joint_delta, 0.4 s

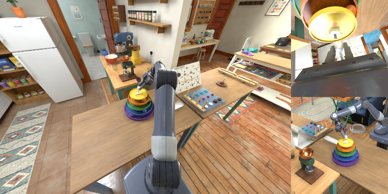R joints 33 54 46 43 99 -111, 599 -166 273, 13 71 -69, -98 19 1, 29. Torso joints 516. Base. Head -30 42. Camera 15 111 749, 64 -37 -67, -49 -87 0

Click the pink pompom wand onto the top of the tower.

R493506496502487504471 B500500500
